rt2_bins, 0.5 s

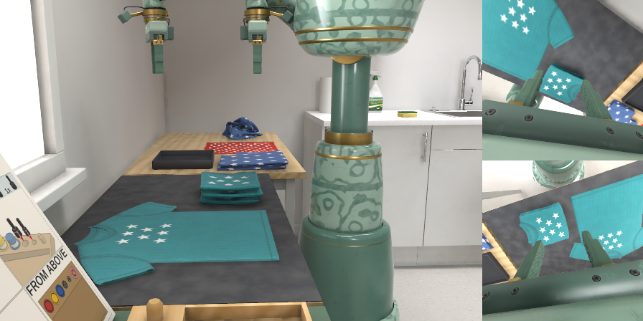R 239 60 1185, 0 0 -100, -36 93 0, 60. L 493 154 1188, -1 1 -100, 64 -77 -1, 60. Base. Camera -193 1213 1180, 38 -90 -20, -92 -38 -1

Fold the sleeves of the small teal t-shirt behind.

0 117 153 136 128 128 136 128 144 135 132 128 129 61 128 128 128 128
